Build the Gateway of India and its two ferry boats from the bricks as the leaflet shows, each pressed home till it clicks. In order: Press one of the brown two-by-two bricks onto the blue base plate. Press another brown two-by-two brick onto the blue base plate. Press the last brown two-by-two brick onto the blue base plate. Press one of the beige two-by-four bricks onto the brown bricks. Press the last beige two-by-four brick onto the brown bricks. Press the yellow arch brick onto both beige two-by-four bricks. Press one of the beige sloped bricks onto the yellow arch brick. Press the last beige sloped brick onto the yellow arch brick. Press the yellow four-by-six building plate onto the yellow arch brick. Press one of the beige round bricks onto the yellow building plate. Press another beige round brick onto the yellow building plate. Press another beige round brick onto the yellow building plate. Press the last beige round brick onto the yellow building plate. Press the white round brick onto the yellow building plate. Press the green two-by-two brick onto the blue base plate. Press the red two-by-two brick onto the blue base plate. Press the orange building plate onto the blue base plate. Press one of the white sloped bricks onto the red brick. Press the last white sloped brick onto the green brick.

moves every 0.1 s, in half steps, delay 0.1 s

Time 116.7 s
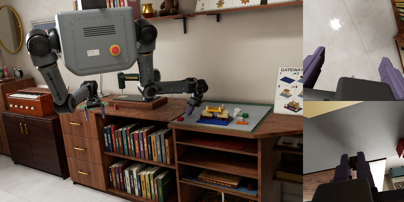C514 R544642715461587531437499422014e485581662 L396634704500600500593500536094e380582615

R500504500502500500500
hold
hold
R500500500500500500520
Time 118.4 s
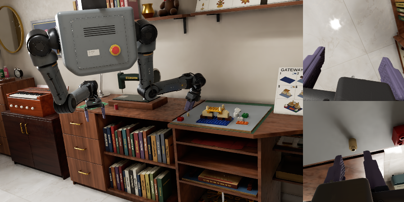C514 R544634715472593522437500422034e485584653 L396634704500600500593500536094e380582615

R497504503470500462500
R498504501475500467500
R498504501482500475500
R498506501487500484500
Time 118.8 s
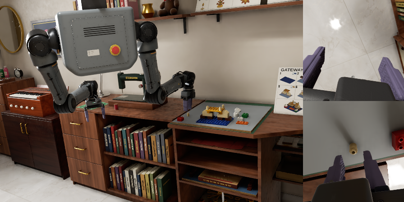C514 R543635715497600503437500422034e498587639 L396634704500600500593500536094e380582615

R498510501494500492500
hold
hold
hold
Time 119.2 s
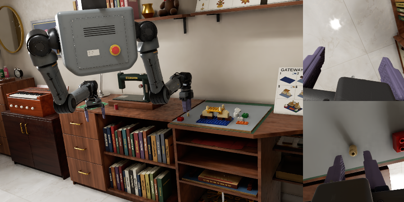C514 R543636716500600500437500422034e500587638 L396634704500600500593500536094e380582615

hold
hold
R505510497500488500494
R508522494500480500500
R503530495500486500500
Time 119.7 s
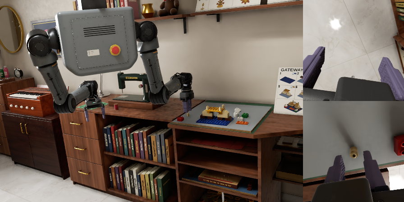C514 R544638715500600500444500417033e499587638 L396634704500600500593500536094e380582615

R500530498
R500518500
R500506500500500500500
hold
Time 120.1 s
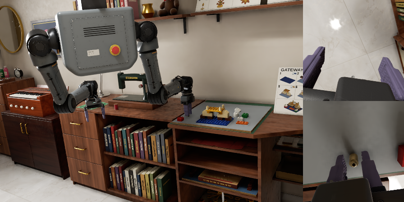C514 R544643715500600500445500416028e497587638 L396634704500600500593500536094e380582615

R500500500500500500472
hold
hold
hold
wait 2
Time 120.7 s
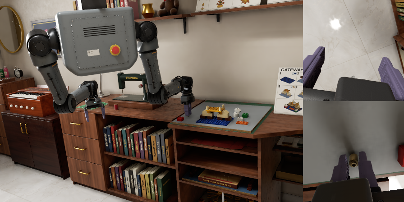C514 R544643715500600500445500416014e497587638 L396634704500600500593500536094e380582615

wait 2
R502498499
R507482496
R515466489
R532460479
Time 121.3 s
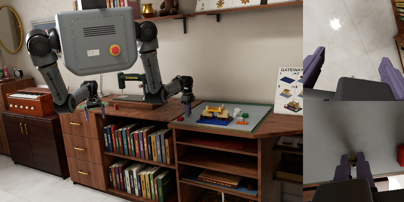C514 R545640714500600501445501416014e499587637 L396634704500600500593500536094e380582615

R547460470e510498494
R556458465
R564456460
R568456457
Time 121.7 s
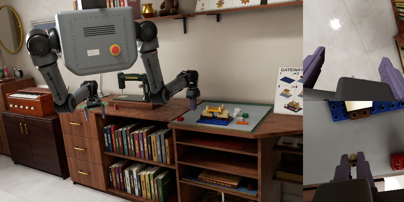C514 R556631707500600501445501416014e502587636 L396634704500600500593500536094e380581615

R570460458
R566468459
R559476463
R547488470
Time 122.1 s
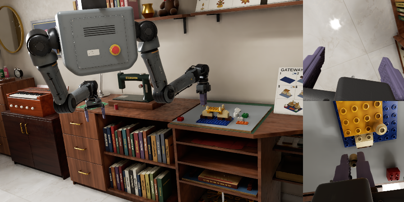C514 R571622698500600501445500416014e508585637 L396634704500600500593500536094e380581615

R534498480
R517506488
R505508497
R500506500
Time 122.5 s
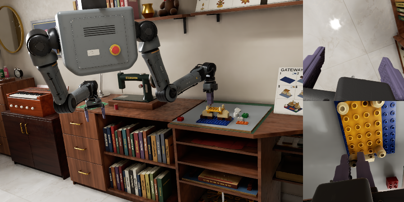C514 R577622694500600500445500416014e509585637 L396634704500600500593500536094e380581615

R500504500
R500502500
hold
hold
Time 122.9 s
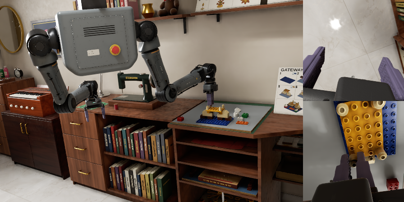C514 R577623694500600500445500416014e509585637 L396634704500600500593500536094e380581615

R500502500
R500504500
R500508500
R500508500
R498506500
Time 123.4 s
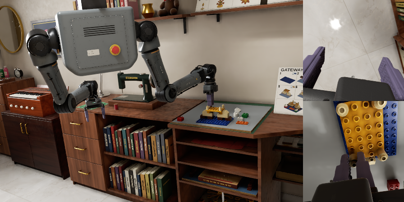C514 R577624694500600500445500416014e509585637 L396634704500600500593500536094e380581615

R500504500
R500504500
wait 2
R498506500
R498508500
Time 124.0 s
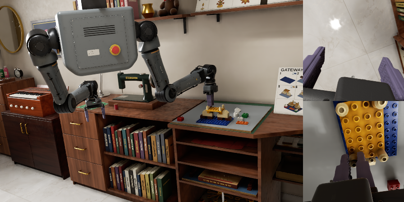C514 R577625694500600500445500416014e509585637 L396634704500600500593500536094e380581615

R498508500
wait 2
R498502500
R500500500500500502510
R500500500500500502508
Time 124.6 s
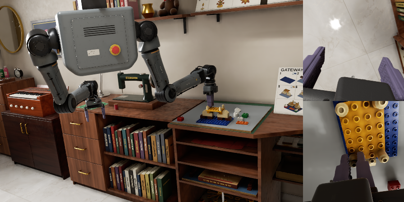C514 R577625694500600500445500416014e509585637 L396634704500600500593500536094e380581615

R500500500500500500500
hold
R500496500
R502478500
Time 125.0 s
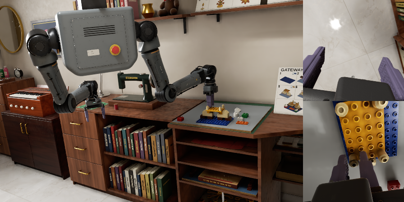C514 R577625694500600500445500416022e509585637 L396634704500600500593500536094e380581615

R508462500500500500522
R529462499
R552470499500498500500
R575484496500496500500
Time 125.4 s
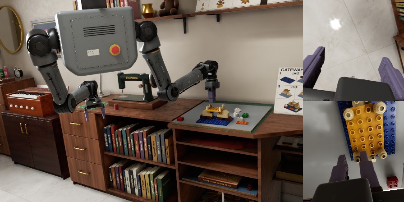C514 R583617693500600500446500416038e514583640 L396634704500600500593500536094e380581615

R590498496
R594516497500498500500
R589532498500496500500
R575550496500496498500
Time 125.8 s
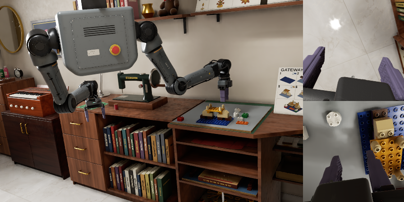C514 R604621693499600500448499415044e527576647 L396634704500600500593500536094e380581615

R561562497
R544562497500498498500
R533550500
R520534501
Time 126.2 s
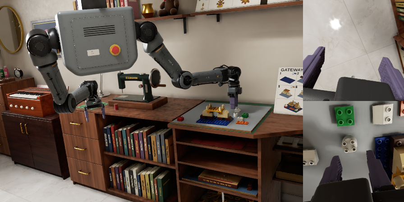C514 R614633692499600500449500414044e534570652 L396634704500600500593500536094e380581615

R508522500
R500512498
hold
R500500500
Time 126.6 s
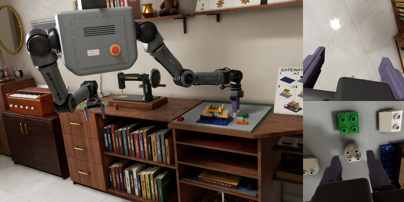C514 R615636692500600500449500414044e535570652 L396634704500600500593500536094e380581615

hold
R500502500
R502514500500498500500
R504526501500496500500
R502530500
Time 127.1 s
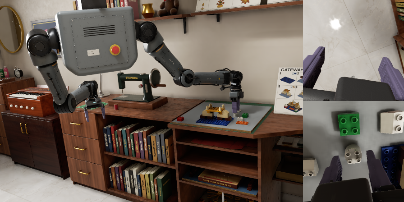C514 R616639692500600500451500413044e536569653 L396634704500600500593500536094e380581615

R500526500
R498516500
hold
hold
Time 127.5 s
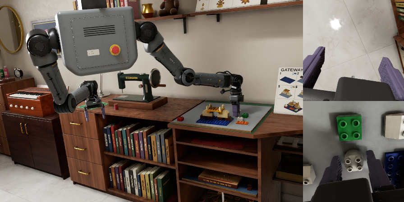C514 R616643692500600500451500413044e536568653 L396634704500600500593500536094e380581615

R500500500500500500460
R500500500500500500460
R500500500500500500460
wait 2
R500500500500500500469
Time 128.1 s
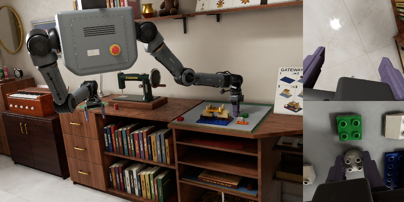C514 R616643692500600500451500413030e536568653 L396634704500600500593500536094e380581615

R500496500
R494478499
R486458497
R473440493500502500500
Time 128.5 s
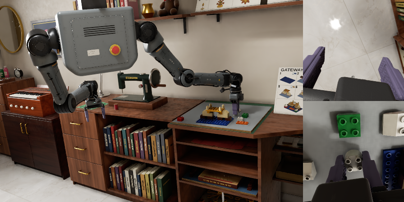C514 R614638692500600501451501413030e534570652 L396634704500600500593500536094e380581615

R460430488
R450424485500504502500
R442424485
R426446482498504501500
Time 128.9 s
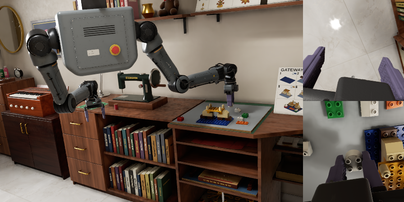C514 R604621689500600501449501414030e525578645 L396634704500600500593500536094e380581615

R411474476498504501500
R413494476500504502500e437532462
R429504480500504502500
R453518488
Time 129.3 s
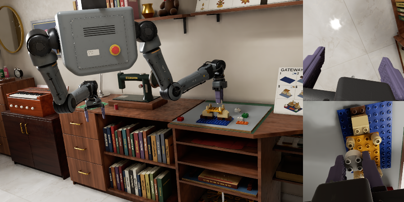C514 R586618684500600500446500416030e513584636 L396634704500600500593500536094e380582615

R475526494500502500500
R488522497
R496514499
R502506500
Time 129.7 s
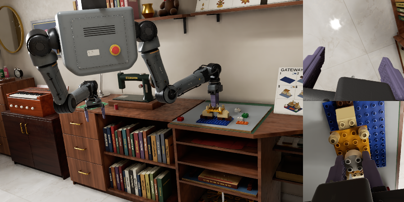C514 R582623683500600500445500416030e509586634 L396634704500600500593500536094e380582615

R502502500
hold
R500502500
hold
